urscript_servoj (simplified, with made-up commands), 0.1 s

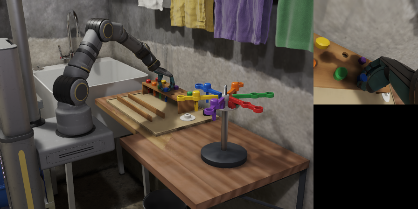R joints -26 36 1 86 -46 46 87, 567 171 88, 0 0 -100, 86 -50 0, 18, tips 12 23 104, 18 54 106, 3 53 105. Torso joints 502. Base. Camera -311 -1288 632, 46 82 -34, 86 -50 -3
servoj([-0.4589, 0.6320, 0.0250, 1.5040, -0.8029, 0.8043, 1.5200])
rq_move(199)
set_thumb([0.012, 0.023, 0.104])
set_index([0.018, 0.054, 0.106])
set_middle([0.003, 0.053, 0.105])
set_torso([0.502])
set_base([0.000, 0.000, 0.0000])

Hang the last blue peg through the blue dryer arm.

servoj([-0.4468, 0.5954, 0.0395, 1.4854, -0.7757, 0.8460, 1.4710])
rq_move(247)
set_thumb([0.014, 0.038, 0.100])
set_index([0.018, 0.044, 0.103])
set_middle([0.003, 0.049, 0.104])
set_base([0.000, 0.000, -0.0001])
